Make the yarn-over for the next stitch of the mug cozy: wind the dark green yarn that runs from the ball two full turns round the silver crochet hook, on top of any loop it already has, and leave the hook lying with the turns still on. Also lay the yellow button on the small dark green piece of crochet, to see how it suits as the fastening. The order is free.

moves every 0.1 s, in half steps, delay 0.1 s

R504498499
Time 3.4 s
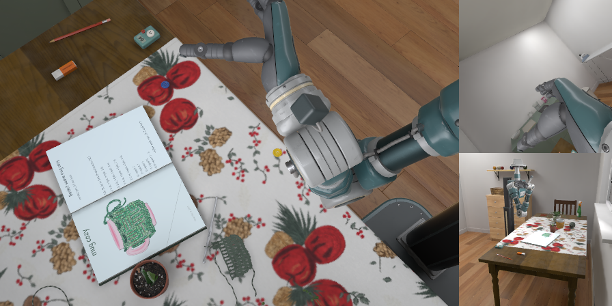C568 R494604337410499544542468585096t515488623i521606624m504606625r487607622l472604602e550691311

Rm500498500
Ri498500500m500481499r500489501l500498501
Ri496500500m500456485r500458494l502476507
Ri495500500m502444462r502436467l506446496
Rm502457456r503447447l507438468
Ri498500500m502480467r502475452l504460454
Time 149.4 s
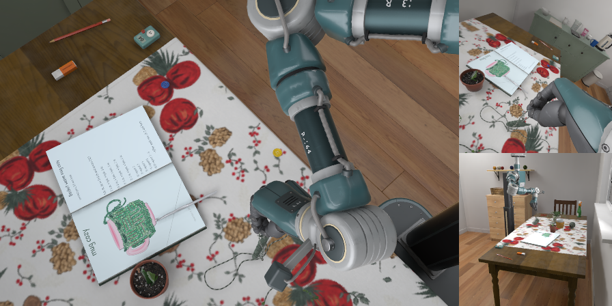C568 R512679287486598490443500582000t516543625i524550625m507547624r489543556l478542551e522620349

hold
hold
hold
hold
hold
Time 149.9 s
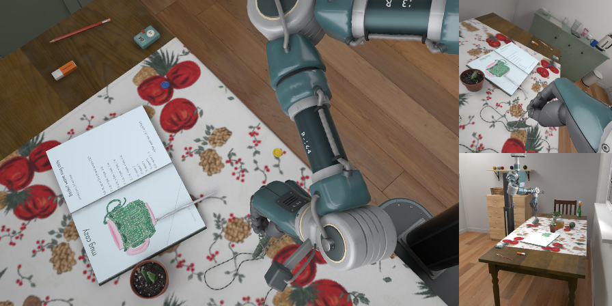C568 R512679287486598490443500582000t516543625i524550625m507547624r489543556l478542551e522620349

hold
hold
hold
hold
R492502523495500496500
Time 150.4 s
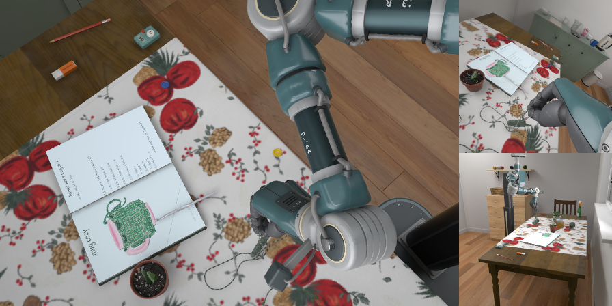C568 R512679287486598490443500582000t516543625i524550625m507547624r489543556l478542551e522620349

R480506544491500494500
R474508556490500493500
R474506553490498493500
R475506550490498493500
R479508545490500493500
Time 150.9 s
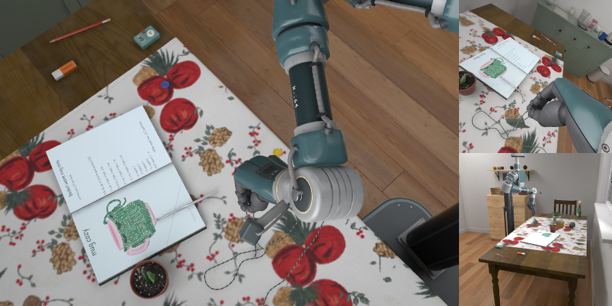C568 R507681299492598482443510581000t516543625i524550625m507547624r489543556l478542551e527613363

R484514536491500494500
R492520526491500494500
R501522512494500495500
R509524499495500496500
R518526487495500496500
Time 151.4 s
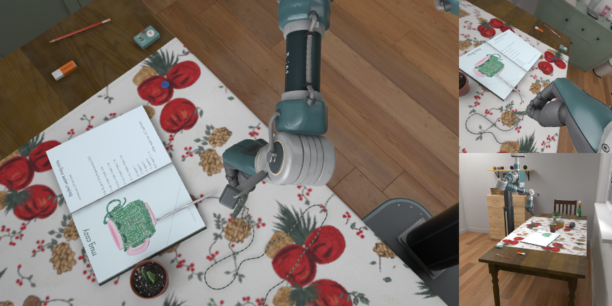C568 R504685305497597474444520580000t516543625i524550625m507547624r489543556l478542551e533607373

R522524479495500496500
R524520475496500498500
R524520472496500498500
R524520472496500498500
R523520474496500498500
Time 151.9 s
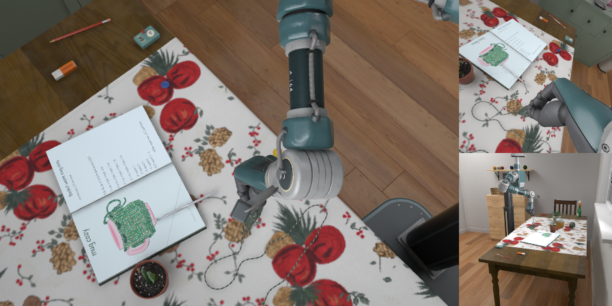C568 R509692299500595470444525579000t516543625i524550625m507547624r489543556l478542551e532611370

R522522476e490516480
R522526476
R521526475
R521528478
R519528479
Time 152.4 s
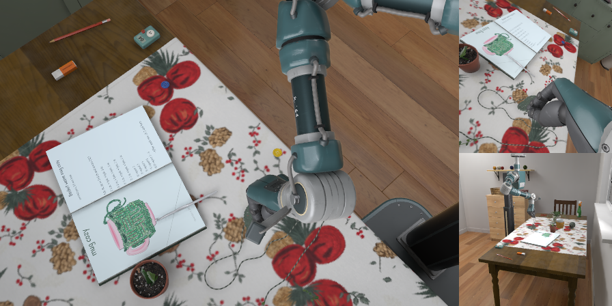C568 R514699293501595469444526579000t516543625i524550625m507547624r489543556l478542551e529617364

R519530479502500499500
R519530479
R520530480500500497500
R520530480502498496500
R517530483
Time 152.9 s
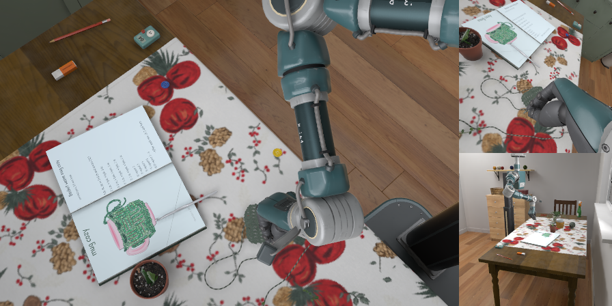C568 R519707288503595470445526579000t516543625i524550625m507547624r489543556l478542551e528625357

R512518489
hold
hold
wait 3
R500498500
hold
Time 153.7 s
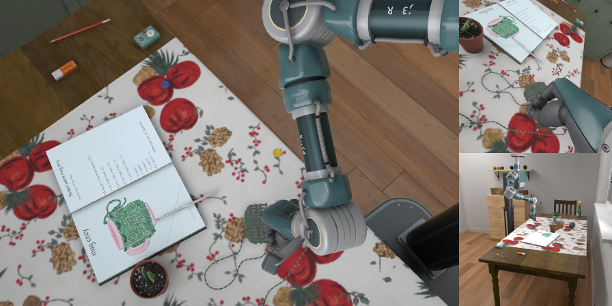C568 R521710286503596471444526579000t516543625i524550625m507547624r489543556l478542551e528628354

hold
hold
R512508496503504498500
R521518492508508497500
R526524488509510496500
R526524488509510496500e498520470
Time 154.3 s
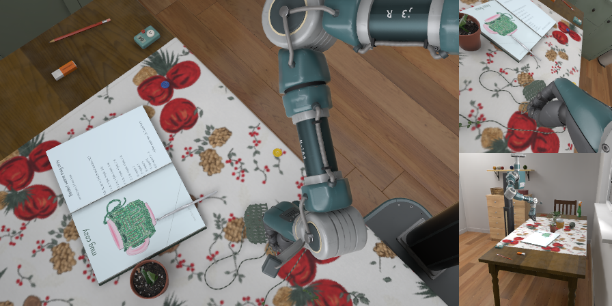C568 R522712285504596473447525581000t516543625i524550625m507547624r489543556l478542551e528630352

R526522491508508497500
R524520492508508497500
R516514495
R506504498
hold
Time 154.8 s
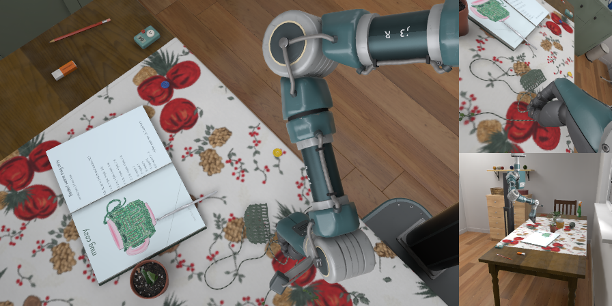C568 R528718283505598479454521586000t516543625i524550625m507547624r489543556l478542551e528636345

hold
R506508495501500502500
R509518491504500502500
R510522490507500503500
R510520490505500504500
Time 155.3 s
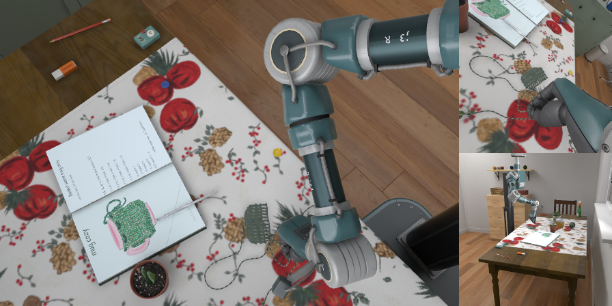C568 R529721283504598481453519587000t516543625i524550625m507547624r489543556l478542551e529637343

R510520493505500504500
R510520493505500504500
R506512495
R505504496
hold
